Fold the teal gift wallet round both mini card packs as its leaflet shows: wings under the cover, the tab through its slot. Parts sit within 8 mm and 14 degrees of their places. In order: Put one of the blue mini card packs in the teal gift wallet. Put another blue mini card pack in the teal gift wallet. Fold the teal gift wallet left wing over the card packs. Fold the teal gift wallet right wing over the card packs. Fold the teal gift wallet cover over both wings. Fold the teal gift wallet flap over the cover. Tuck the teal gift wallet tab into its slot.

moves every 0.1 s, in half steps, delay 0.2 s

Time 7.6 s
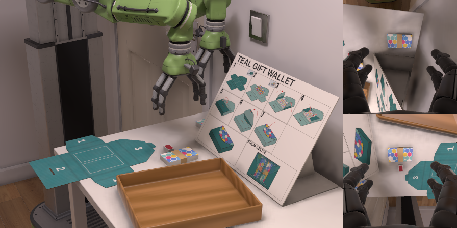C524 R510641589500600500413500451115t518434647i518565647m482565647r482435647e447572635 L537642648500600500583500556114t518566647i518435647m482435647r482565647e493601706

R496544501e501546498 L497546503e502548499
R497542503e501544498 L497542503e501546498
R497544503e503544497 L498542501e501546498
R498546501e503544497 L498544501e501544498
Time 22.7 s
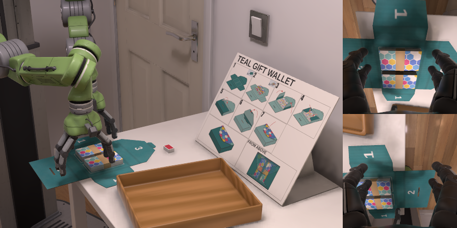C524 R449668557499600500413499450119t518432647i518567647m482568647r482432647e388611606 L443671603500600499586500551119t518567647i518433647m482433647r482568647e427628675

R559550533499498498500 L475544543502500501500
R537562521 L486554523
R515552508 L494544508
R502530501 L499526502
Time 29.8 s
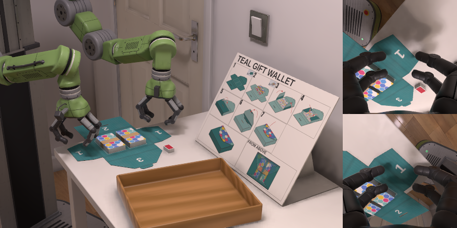C524 R434675599506600501403506524046t518469633i518530631m482530630r482470631e361623630 L494675634494600499597506477045t518531633i518470630m482471631r482529630e443626687

R498512501499462496500t500499495i500505502m500505502r500495502 L499512502501464502500t500495497i500505499m500504499r500496499
R498512501499464496500i500504501m500504501r500496501 L501510502501464502500t500490498i500515494m500515494r500485494
R498512501499464496500t500501499 L499512502501462502500t500501500i500501500m500501500r500499500
R498512501499464496500 L499510502501462502500t500502499i500494502m500495502r500505502
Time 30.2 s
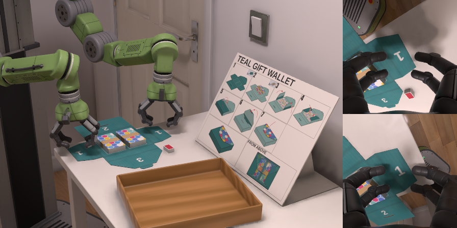C524 R434677598507600502400507497043t518469632i518528630m482528630r482472630e361623630 L494677634493600498600508503043t518531632i518471630m482471630r482529631e443628687

R498512501499462496500 L498510501501462502500t500504499r500510503
R498510501499462498500 L498512501501464504500
R498510501499464498500 L500510500501464502500i500498500m500498500
R498510501499466496500 L499512502501466502500
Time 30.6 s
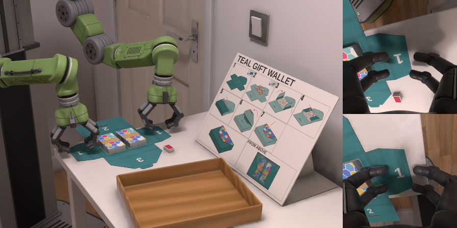C524 R434680598509600504405509470044t518470631i518530630m482529630r482471630e360624631 L494680634492600496595509530042t518530631i518472631m482472631r482527631e443630688

R499516502499478498500 L499516502501478502500
R499522502 L498520501
R498516501 L498516501
R498506501 L498506501498500499500
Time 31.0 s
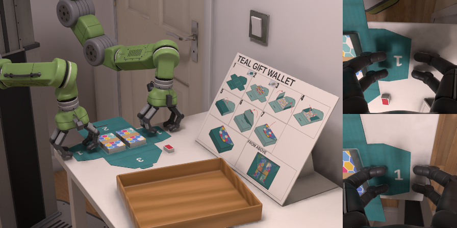C524 R434683598509599505414510450044t518470631i518530630m482529630r482471630e360624630 L494683634491599495586511550044t518530631i518470631m482471631r482530631e443631688

Rm500501501
Ri500501502
hold
R503504503500500500500i500502502m500502502 L494504500502500499500t500500501r500501501
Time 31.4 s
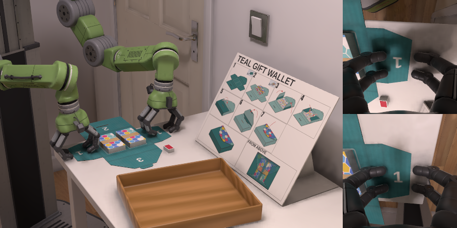C524 R434684598509599505414510449043t518470631i518529629m482529629r482471630e360624630 L494684634491599494585510551043t518530630i518470631m482470631r482529630e443632688

R506502507499500502500 L489502497
R510502507 L486502496502502499500
R511504509i500501502 L486502496t500500501r500500501
R509504510 L488502495500500500500
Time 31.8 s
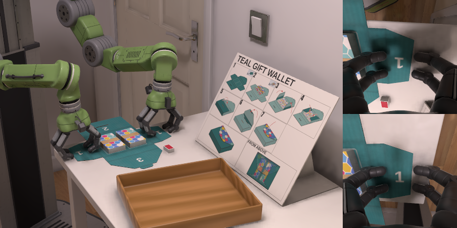C524 R435684599507600504414508449044t518470631i518530630m482530630r482471630e361624630 L493684633492600495585509551044t518530630i518470631m482470631r482530630e442632688

R507502509i500500502 L486502496r500500501
R506498507i500498501m500498501 L489496497t500500501i500501500m500501500r500498500
R504492507i500496501m500496501 L491490498t500496499i500506498m500506498r500493498
R504484505i500494500m500495500 L493484498t500491497i500511496m500511496r500486495
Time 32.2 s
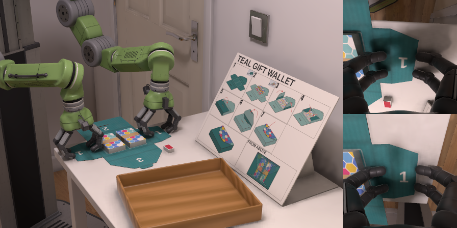C524 R437684600507600504414508449048t518470631i518534632m482534631r482471630e362624629 L492684632493600496585508551047t518533632i518470631m482470631r482532632e441632688

R504478505i500493499m500493499 L491478498t500488496i500514495m500514495r500482493
R506472507i500491498m500491498 L486474496t500490497i500508497m500509497r500485494
R511470509i500489497m500490497 L481474493t500493498i500503500m500503500r500489496
R516472512i500488496m500488496 L476478490t500499500i500495503m500495503r500496500
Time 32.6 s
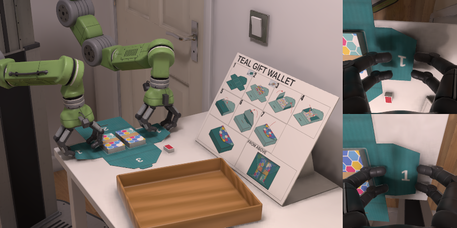C524 R437681600507600504414508449050t518470631i518536633m482536633r482471630e362624629 L492680632493600496585508551032t518529630i518481627m482482627r482528630e441631688

R521476515i500487496m500488496 L474482489
R526482518i500488496m500488496e517488495 L473486487t500503501i500494502m500494502r500500501
R528486519i500491497 L473486487t500499502i500494502m500493502r500504502
R528492517i500495499 L471490487t500502503i500492502m500492502r500508502
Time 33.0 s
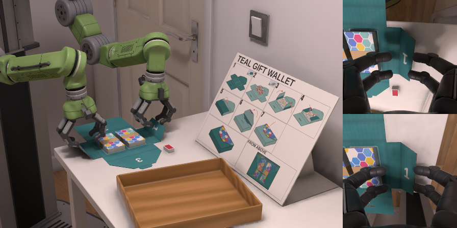C524 R440675602507600504414508449043t518470631i518529630m482529630r482471630e364622629 L488675630493600496585508551033t518528629i518479629m482479629r482523629e441630687

R521492515501500498500i500499500m500499500 L476492490t500502501m500493501r500506501
R498486501502500493500i500501501m500501501 L498488501495500506500
R471486487505500488500i500505502m500505502 L523486514493500510500
R452502476508500485500i500506502m500506502 L544502529492500515500
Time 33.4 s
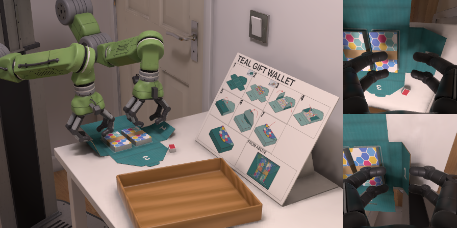C524 R445673605508600505414509449037t518470631i518523628m482523628r482471630e368620628 L483673628492600496585509551042t518529631i518471631m482471631r482529631e439629687

R446524472510500485500 L551522533492500515500
R463542479510500485500i500503501m500503501 L536540523492500515500
R488548493509500487500 L510546507491500513500
R515536510505500490500 L483536492493500510500
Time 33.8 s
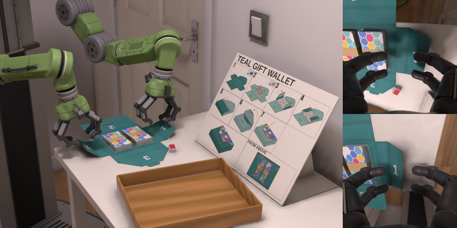C524 R436675600518598511416521450042t518470631i518528630m482529630r482471630e359622631 L492675633482598490584521550043t518530631i518470631m482470630r482530631e444628688

R528520519504500491500i500501500 L468522484494500508500
R521508517 L473508487
hold
hold
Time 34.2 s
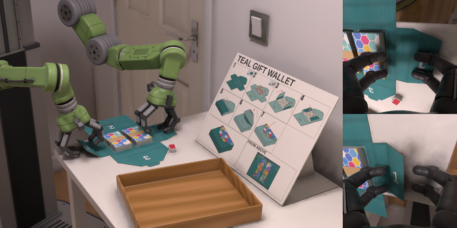C524 R440682602525596515418529451043t518470631i518529631m482529631r482471630e358625632 L488682631475596485582529549043t518530631i518470631m482470630r482530631e445630688

hold
L506492507501500498500
L517486514504500493500
L539490526508500485500
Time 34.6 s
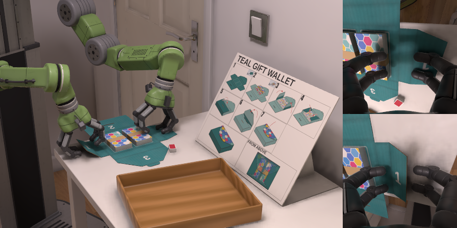C524 R440682602525596515418529451044t518470631i518530631m482529631r482471630e358625632 L488682630475596485582529549043t518530631i518470631m482470630r482530631e444631689

L554502536511500482500
L544512529511500482500
L523518514510500483500
L506518505
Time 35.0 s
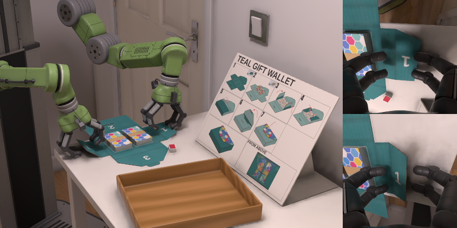C524 R440682602525596515418529451044t518470631i518530631m482529631r482471630e358625632 L497681636485598491584518551043t518530631i518470631m482470630r482530630e446630689

R498500501499500502500 L498514501503500495500
R496502499493500512500 L493508496501500496500
R496502499488500522500 L486504494503500495500
R493504498483500528500 L481504493
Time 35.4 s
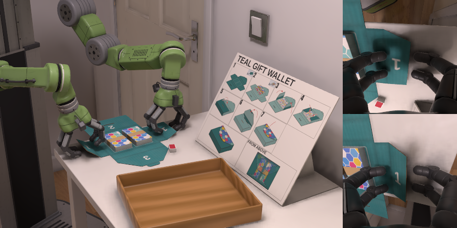C524 R440682602524596514417528451044t518470631i518530631m482529631r482471630e358625632 L499684637491599495585510551043t518530630i518470631m482470630r482529630e445631689

R491504496483500528500 L481502491
R490504495484500525500 L478502490r500500501
R493504496486500523500 L476502490
R496508499490500517500
